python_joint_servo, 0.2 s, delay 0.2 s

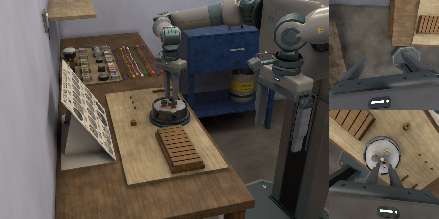R joints 67 54 -74 132 -102 97 50, 448 -256 908, 0 -1 -100, 41 -91 1, 32. L joints -27 121 27 124 112 -73 45, 455 391 1080, 0 0 -100, 0 -100 0, 128. Torso joints 718. Base. Camera 1021 976 1552, -36 -81 -46, -91 41 -2
right.servo_j([1.170, 0.950, -1.285, 2.302, -1.777, 1.694, 0.880])
right.gripper.move(0.032)
left.servo_j([-0.464, 2.110, 0.476, 2.166, 1.950, -1.269, 0.787])
left.gripper.move(0.128)
torso.move(0.718)
base.move(0.000, 0.000, 0.000)

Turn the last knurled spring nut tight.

right.servo_j([1.224, 0.960, -1.351, 2.301, -1.764, 1.654, -0.165])
left.servo_j([-0.462, 2.110, 0.477, 2.165, 1.952, -1.271, 0.786])
torso.move(0.717)
